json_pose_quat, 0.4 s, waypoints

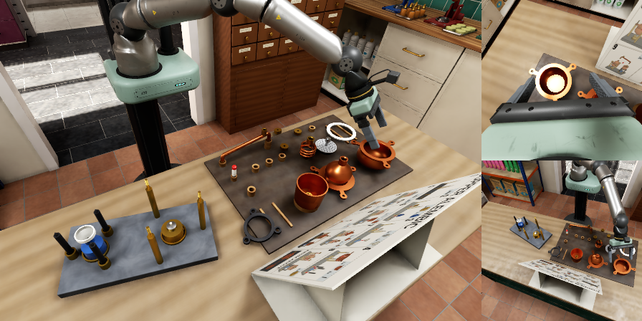R 745 477 135, 57 31 -77, 47 -88 0, 110. Base. Camera 1053 -181 588, -61 39 -69, 51 86 4
{"arm": {"position": [0.745, 0.477, 0.135], "rotation": [0.084, -0.911, -0.229, -0.332], "gripper": 0.110}, "base": [0.000, 0.000, 0.000]}

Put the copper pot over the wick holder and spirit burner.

{"arm": {"position": [0.750, 0.508, 0.095], "rotation": [0.095, -0.902, -0.239, -0.347]}}
